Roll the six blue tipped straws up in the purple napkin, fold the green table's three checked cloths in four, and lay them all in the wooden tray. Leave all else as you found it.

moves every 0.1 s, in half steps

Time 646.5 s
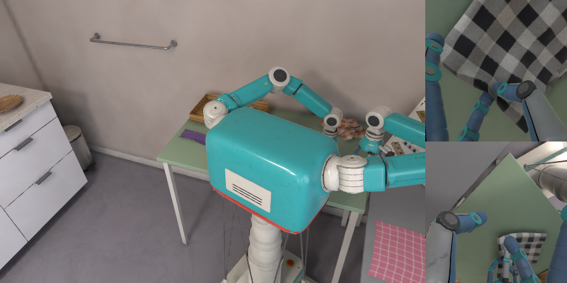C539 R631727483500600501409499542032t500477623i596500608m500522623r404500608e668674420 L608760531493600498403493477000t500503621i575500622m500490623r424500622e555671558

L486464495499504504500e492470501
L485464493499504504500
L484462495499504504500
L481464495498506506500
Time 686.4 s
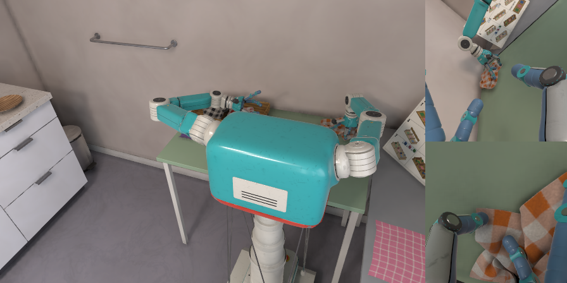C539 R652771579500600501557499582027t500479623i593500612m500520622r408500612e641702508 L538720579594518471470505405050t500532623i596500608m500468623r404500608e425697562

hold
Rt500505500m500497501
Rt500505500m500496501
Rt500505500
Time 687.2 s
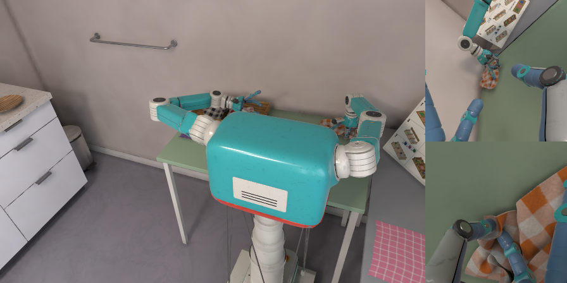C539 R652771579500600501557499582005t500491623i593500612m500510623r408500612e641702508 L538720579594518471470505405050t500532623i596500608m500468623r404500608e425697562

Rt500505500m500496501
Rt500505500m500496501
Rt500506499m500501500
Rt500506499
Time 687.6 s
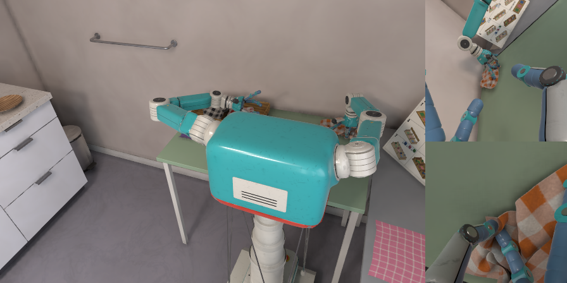C539 R652770579500600501557499582001t500494625i593500612m500508624r408500612e641702509 L538720579594518471470505405050t500532623i596500608m500468623r404500608e425697562

R497504498t500515491i502500498m500481489r497500497
Rt500525480i500500499m500465472r499500499
R498504499t500532468i498500502m500456454r502500502
Ri496500503m500458454r504500503
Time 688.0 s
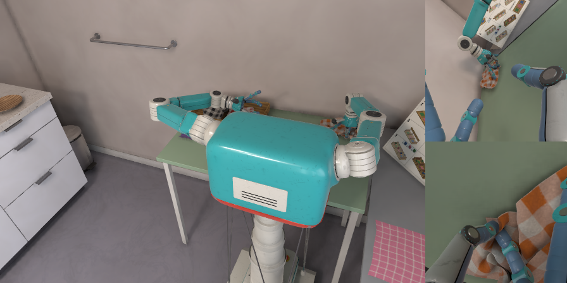C539 R652770579500600500557500582000t500496624i590500614m500507623r410500614e641702509 L538720579594518471470505405050t500532623i596500608m500468623r404500608e425697562

Ri496500503m500459455r504500503
Rr504500502
Ri497500502r503500502
R500504497r504500502
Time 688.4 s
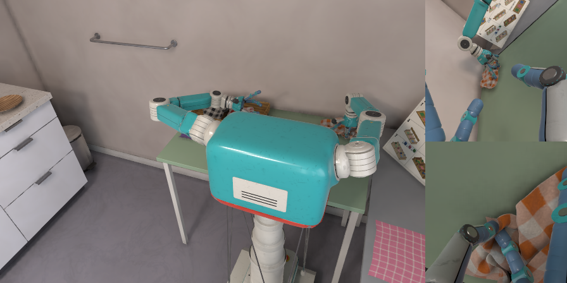C539 R652770579500600500557500582000t500495624i586500616m500507622r415500617e641702509 L538720579594518471470505405050t500532623i596500608m500468623r404500608e425697562

Ri498500501m500459456r505500503
Ri498500501r505500503
R500504497i497500502r505500503
Ri496500502
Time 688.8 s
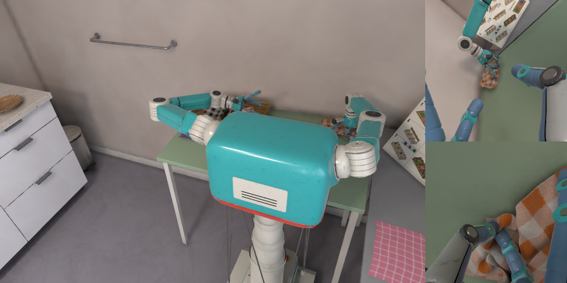C539 R652771579500600500557500582000t500495624i584500618m500507622r420500620e641702509 L538720579594518471470505405050t500532623i596500608m500468623r404500608e425697562

Rr502500501
hold
Ri497500501
hold
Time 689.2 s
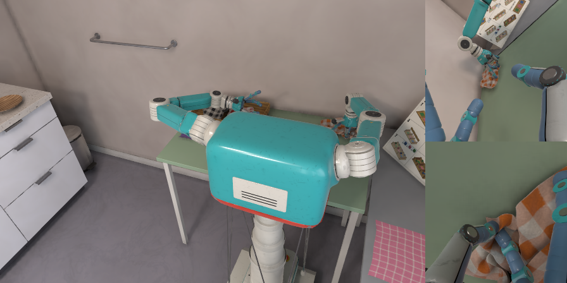C539 R652771579500600500557500582000t500495624i580500620m500507622r422500621e641702509 L538720579594518471470505405050t500532623i596500608m500468623r404500608e425697562

Ri497500501r501500500
Ri497500501
Rr501500500
Rr502500501
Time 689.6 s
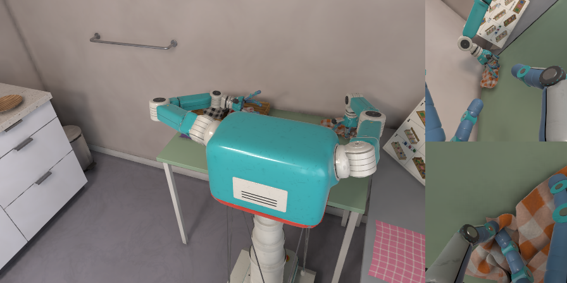C539 R652771579500600500557500582000t500495624i576500622m500507622r423500621e641702509 L538720579594518471470505405050t500532623i596500608m500468623r404500608e425697562

R500494497
R498490496
R496480495500498500500
R496466495
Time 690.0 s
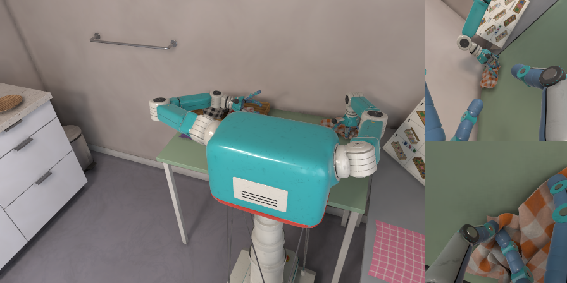C539 R651769579500600500556500583000t500495624i575500622m500507622r425500622e643701508 L539720579594518471470505405050t500532623i596500608m500468623r404500608e425697562

R495452494
R495446491
R491444488
R489442489503500500500
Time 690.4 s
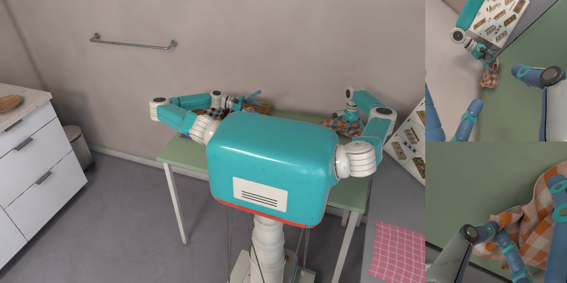C539 R650758577500600500556500583000t500495624i575500622m500507622r425500622e649696505 L539720579594518471470505405050t500532623i596500608m500468623r404500608e425697562

R489444489
R490444487503500500500
R487444487504500498500
R485444486504500498500e521468483
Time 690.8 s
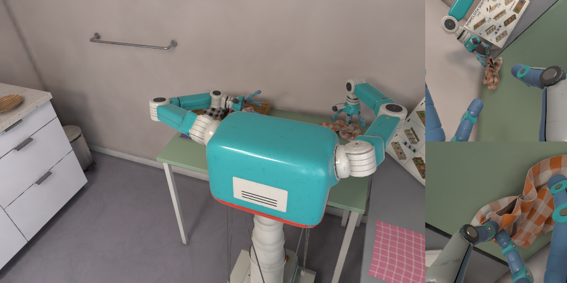C539 R648746575501600503556497583000t500495624i575500622m500507622r425500622e655690501 L539720579594518471470505405050t500532623i596500608m500468623r404500608e425697562

R487446485504500501500e519468485
R487444485504500501500
R487444487504500498500
R487444487504500498500
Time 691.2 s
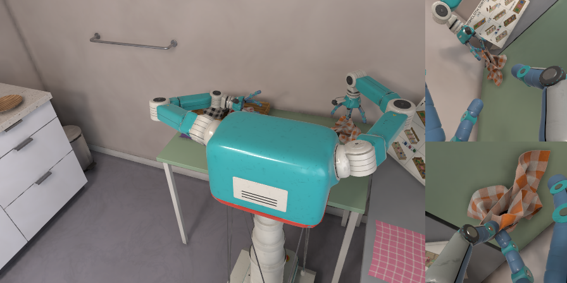C539 R645735572502600506556494583000t500495624i575500622m500507622r425500622e658683497 L539720579594518471470505405050t500532623i596500608m500468623r404500608e425697562

R485444486
R487444485503500500500
R487444485506500499500
R487444485506500499500
